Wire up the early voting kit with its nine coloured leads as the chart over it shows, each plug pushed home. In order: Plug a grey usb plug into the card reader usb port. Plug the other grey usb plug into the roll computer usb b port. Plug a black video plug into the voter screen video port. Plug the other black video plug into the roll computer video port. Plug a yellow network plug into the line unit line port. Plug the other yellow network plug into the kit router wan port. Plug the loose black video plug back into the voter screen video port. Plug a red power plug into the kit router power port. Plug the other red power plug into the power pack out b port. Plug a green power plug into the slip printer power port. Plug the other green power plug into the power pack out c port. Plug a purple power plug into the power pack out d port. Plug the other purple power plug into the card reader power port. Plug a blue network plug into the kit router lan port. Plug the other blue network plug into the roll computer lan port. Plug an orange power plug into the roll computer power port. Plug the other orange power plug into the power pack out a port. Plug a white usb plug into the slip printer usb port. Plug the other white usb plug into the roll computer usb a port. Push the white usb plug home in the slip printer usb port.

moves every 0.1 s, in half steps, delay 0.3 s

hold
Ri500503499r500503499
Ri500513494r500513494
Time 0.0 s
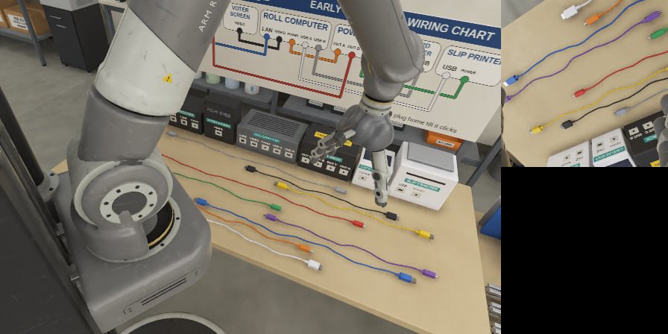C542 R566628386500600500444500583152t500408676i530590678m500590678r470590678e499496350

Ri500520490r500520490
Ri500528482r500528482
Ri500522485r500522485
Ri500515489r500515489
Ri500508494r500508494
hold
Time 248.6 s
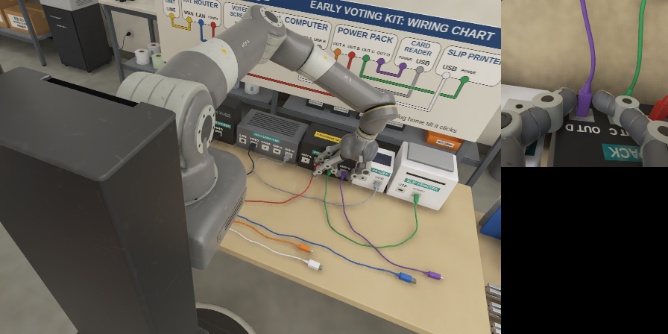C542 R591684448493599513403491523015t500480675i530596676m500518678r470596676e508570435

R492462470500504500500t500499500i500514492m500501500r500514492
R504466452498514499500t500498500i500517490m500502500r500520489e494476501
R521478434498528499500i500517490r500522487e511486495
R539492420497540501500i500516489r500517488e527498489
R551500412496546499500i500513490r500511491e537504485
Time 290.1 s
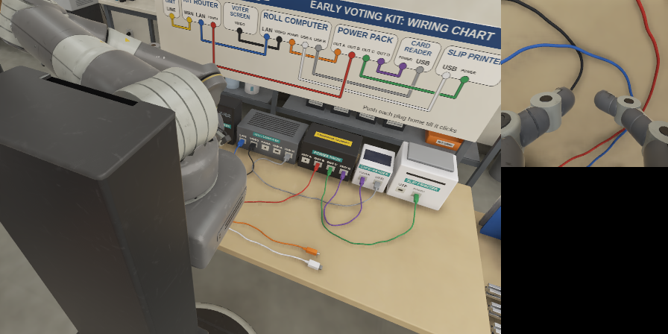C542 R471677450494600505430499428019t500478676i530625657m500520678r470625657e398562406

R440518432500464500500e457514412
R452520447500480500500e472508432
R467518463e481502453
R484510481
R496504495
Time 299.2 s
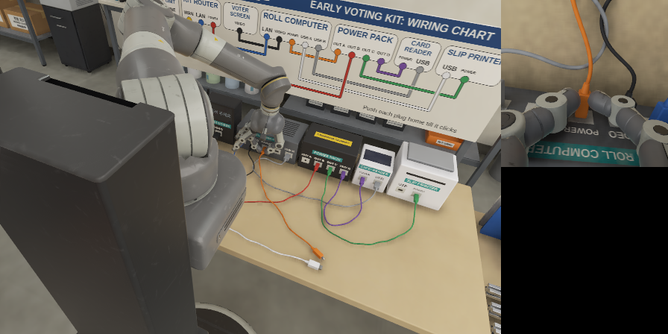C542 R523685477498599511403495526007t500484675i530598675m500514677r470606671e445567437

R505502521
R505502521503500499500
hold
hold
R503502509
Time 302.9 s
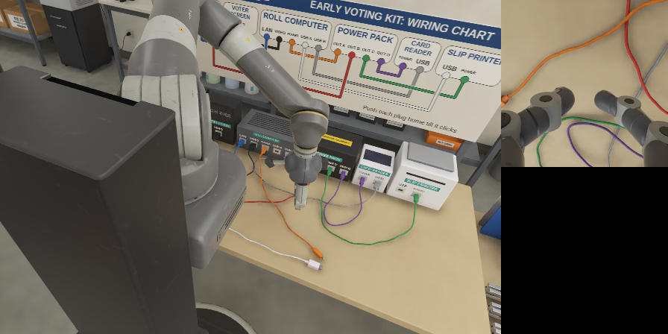C542 R547677408507600500514500599020t500478676i530625657m500520678r470625656e467553440

R536518413499532502500
R527520433499518502500e571528488
R519516455e541526494
R508508478e517518497
Re499506502
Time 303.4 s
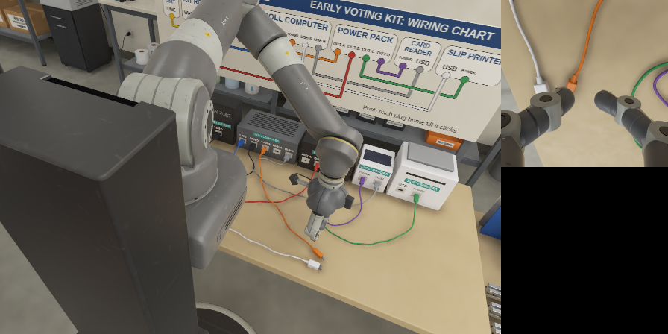C542 R558680382503600496559502581020t500478676i530625657m500520678r470625656e494555438

R500500500
hold
R500502500
R496508502
R493518507500502500500
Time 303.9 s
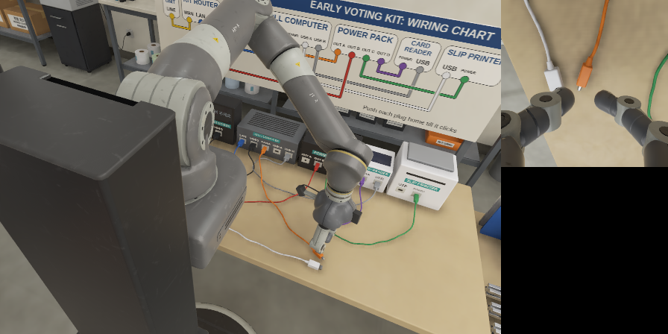C542 R560682376503600495561502579020t500478676i530625657m500520678r470625656e500559437

R490528510500504500500
R489534512500506500500
R493528507
R495522504
R499518502
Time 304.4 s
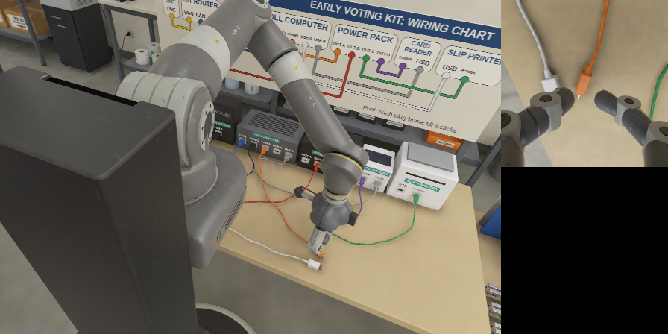C542 R559686377503600495562502578020t500478676i530625657m500520678r470625656e499561437

R500516500e499516502
R500512500
R500508500
Rt500505500m500496500
hold
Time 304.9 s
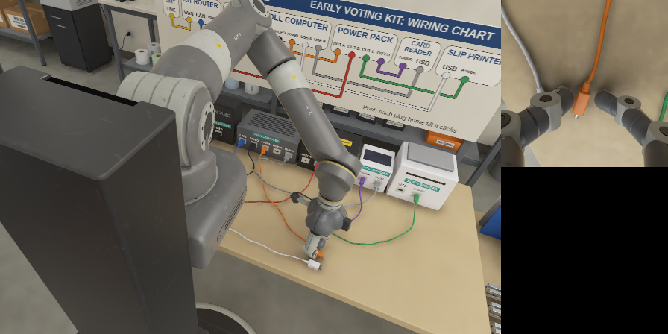C542 R558692378503600495564502577019t500478676i530625657m500520678r470625656e499565438

hold
Rt500505500m500496501
Rt500505500m500496501
Rt500505500
Rt500503499i500499501m500497499r500499501
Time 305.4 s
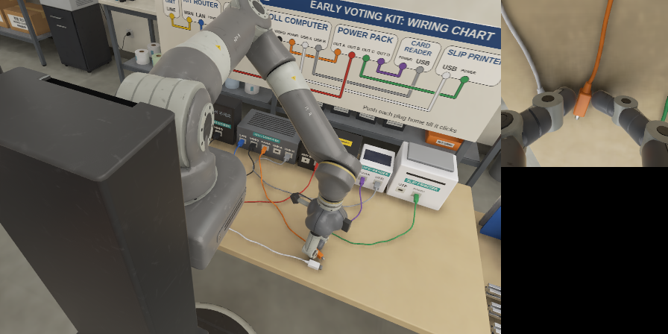C542 R558692378502600495564503577014t500480676i530625657m500517678r470625656e500565438

Rt500507497i500496504m500491496r500494505
Rt500512495i500493506m500484493r500493506
Ri500492507m500484493r500493506
Rt500512495i500490508m500484493r500492506
Ri500492506r500492506
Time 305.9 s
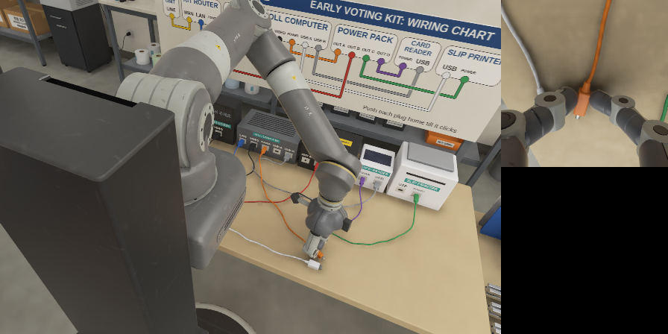C542 R558692378502600495564503577010t500481676i530624658m500514678r470624658e500565438

Rr500492506
Ri500496503r500492505
Ri500497502r500492505
R501504503r500492505
R501500503r500492505
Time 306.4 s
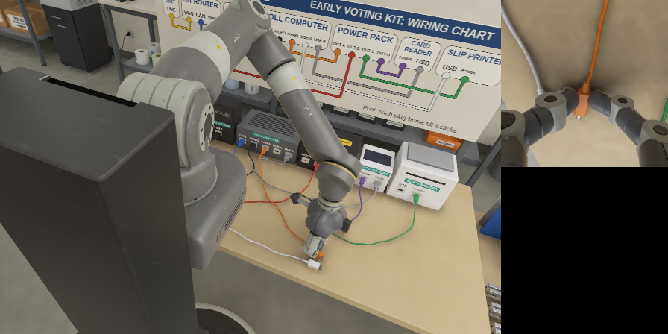C542 R558692378502600495564503577008t500482675i530611668m500513677r470612667e500565438

R501490503
R499478502
R499462509
R497450525e467456506
R494444540500496500500e451454508
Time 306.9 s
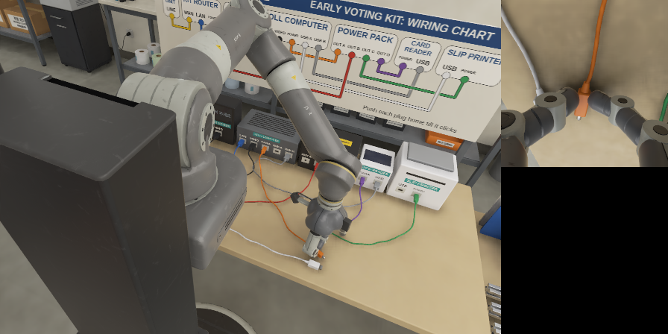C542 R558692378502600495564502577008t500483675i530608670m500513677r470601674e499564438

R492448550500490500500e445456506
R491462555500478500500
R494480554498462499500
R494492554498450499500
R493498556498444499500e449516506
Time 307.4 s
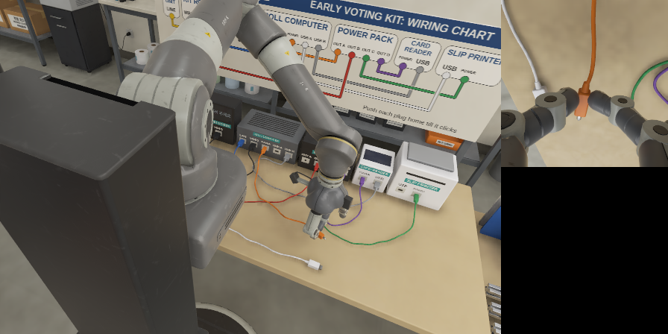C542 R556678387503600495561502579008t500483675i530608670m500513677r470599675e490553439

R492500553498442499500e449520506
R491500552500444500500e456518504
R492500553500444500500e460516502
R494500551501442498500e460516502
R494500551501444498500e463516501
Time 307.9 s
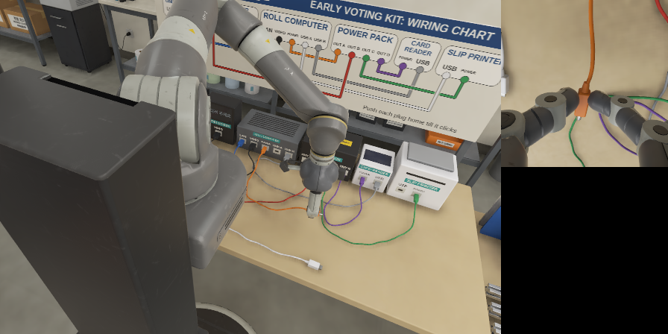C542 R554675403506600496513503599008t500483675i530608670m500513677r470599675e472554440

R492500553501444498500e466516501
R492500553501444498500e464516499
R492500553501444498500
R492500553501444498500
R495498553501444498500
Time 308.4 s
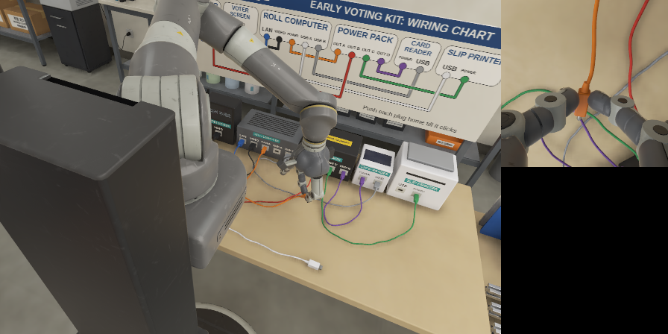C542 R552675417508600500463503593008t500483675i530608670m500513677r470599675e464558441

R494498551501444498500e477520499
R494500551501442498500
R495504553503448499500
R500510553503456499500
R510520553501470498500e506528502
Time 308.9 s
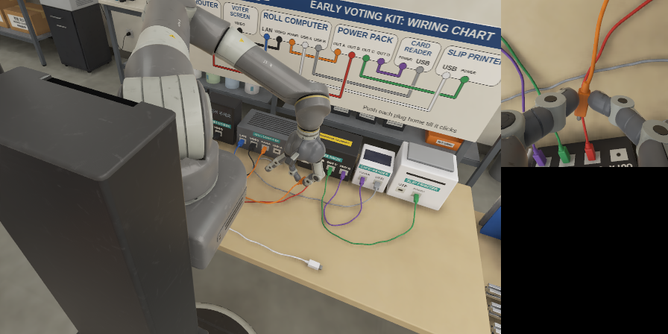C542 R550675432508600505420504560008t500483675i530608670m500513677r470599675e457563440

R517534553500486500500e517534504
R521536551502496501500
R521530546
R517518539
R511508527
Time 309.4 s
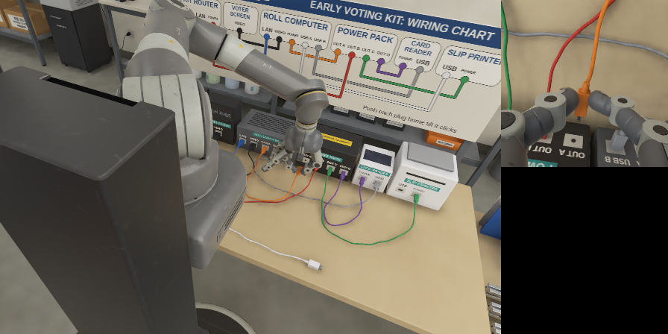C542 R551680447506600508404504528008t500483675i530608670m500513677r470599675e458569440

R507504515
hold
R500500500
hold
hold
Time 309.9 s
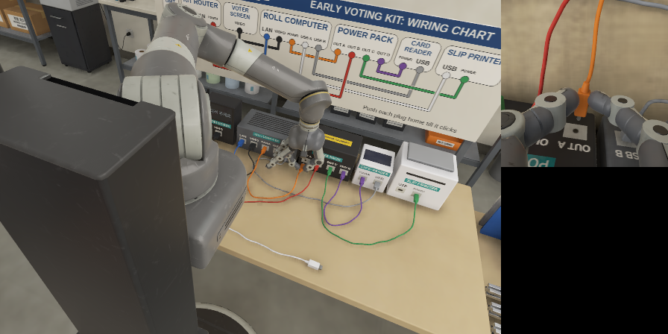C542 R555685456506599509404503528008t500483675i530608670m500513677r470599675e463572441

R501498503
R503498507
R506500509498498499500
R506500512
R506500512e503510499
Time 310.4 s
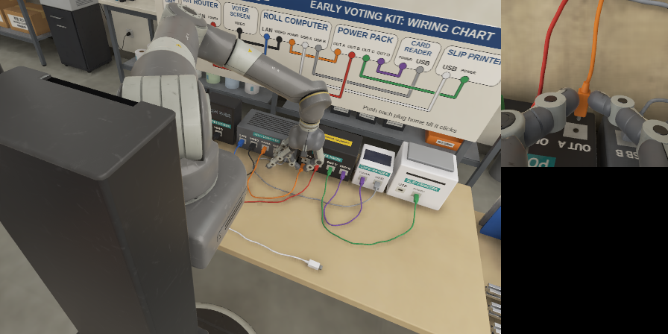C542 R555685457506599509404503528008t500483675i530608670m500513677r470599675e463572441

R505500511
R505500511
R506500509
R504500508
R503500507
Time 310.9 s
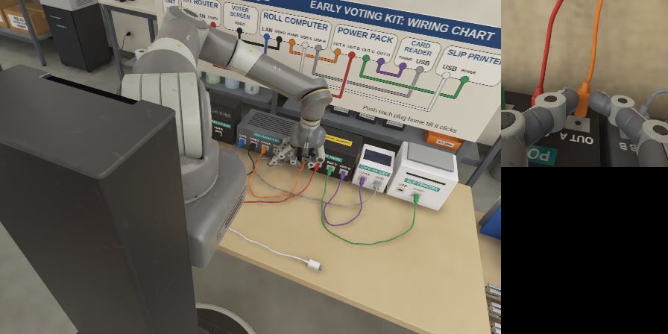C542 R557685460506599508404504527008t500483675i530608670m500513677r470599675e464574441

hold
hold
R501498506t500513495m500480491r500500499
R502500508t500520491m500470484r500501499
R504500512500498500500t500521491m500469483r500499500
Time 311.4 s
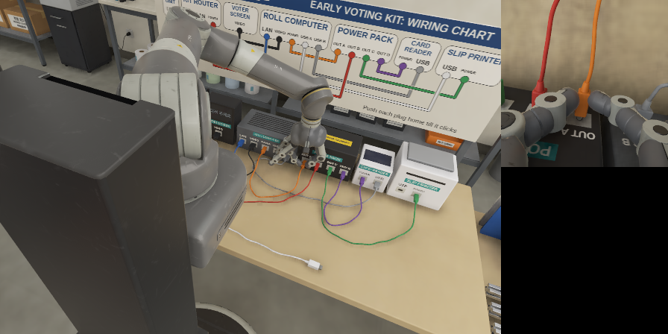C542 R557685461506599508404504527008t500483675i530608670m500514677r470599675e465574441

R506500516500496500500m500468483r500496501
R505500518i500499500
R505500521503496499500
R506502519t500521490i500498501r500499501
R505502518i500495503
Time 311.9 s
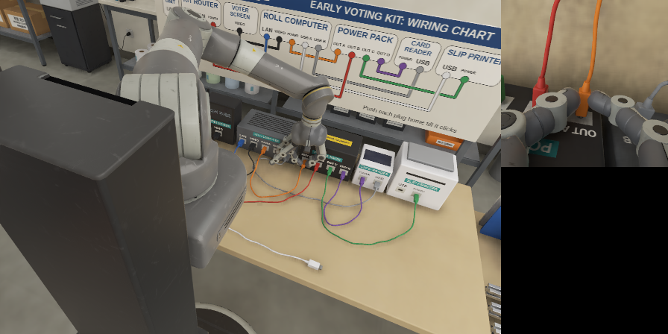C542 R558684462506600507403504526007t500484675i530608670m500513677r470596675e466574441

hold
hold
R505502518
hold
R503502514
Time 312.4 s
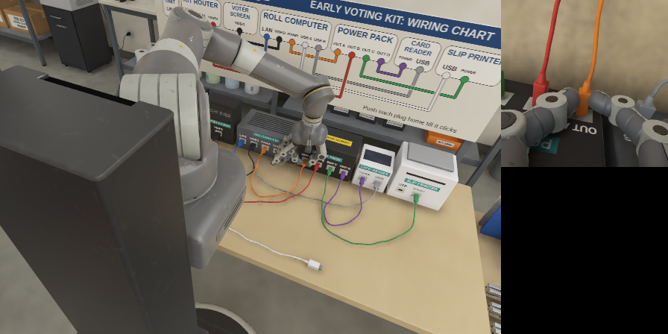C542 R558684462506600508403504524007t500484675i530603673m500514677r470596676e467574441

R501500506500500500500
R501500503t500519491i500501499m500472485r500501499
R501500503t500509496i500510494m500485493r500511494
R501500503500500500500t500498500i500518487m500501500r500525484
Rt500494501i500518487m500507501r500519488
Rt500493501i500511491m500507501r500516489
